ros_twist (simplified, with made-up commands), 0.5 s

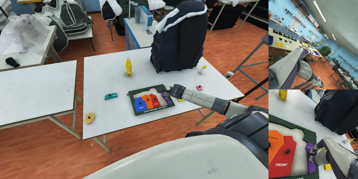R 447 -435 32, -1 1 -100, 85 -52 -2, 1, tips 15 36 125, 24 50 125, 6 55 125, -10 41 60, -21 41 54. L 211 649 634, 31 94 -15, 94 -33 -12, 96, tips 15 12 123, 21 -106 124, 4 -106 125, -13 -107 122, -28 -104 102. Head -24 52. Camera 119 -29 711, 56 -25 -79, -40 -92 0

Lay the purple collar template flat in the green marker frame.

right_twist: {linear: {x: 0.000, y: 0.001, z: 0.009}, angular: {x: 0.00, y: 0.00, z: 0.00}}
right_gripper: {position: 0.014}
right_thumb: {thumb_x: -0.003, thumb_y: -0.030, thumb_z: 0.004}
right_index: {index_x: -0.001, index_y: 0.018, index_z: 0.003}
right_middle: {middle_x: 0.001, middle_y: 0.022, middle_z: 0.002}
right_ring: {ring_x: 0.000, ring_y: 0.000, ring_z: 0.000}
right_little: {little_x: 0.001, little_y: -0.001, little_z: 0.002}
left_twist: {linear: {x: 0.000, y: 0.000, z: 0.000}, angular: {x: 0.00, y: 0.00, z: 0.00}}
left_gripper: {position: 0.096}
left_thumb: {thumb_x: 0.000, thumb_y: 0.000, thumb_z: 0.000}
left_index: {index_x: 0.000, index_y: 0.000, index_z: 0.000}
left_middle: {middle_x: 0.000, middle_y: 0.000, middle_z: 0.000}
left_ring: {ring_x: 0.000, ring_y: 0.000, ring_z: 0.000}
left_little: {little_x: 0.000, little_y: 0.000, little_z: 0.000}
head: {pan: 0.00, tilt: 0.00}
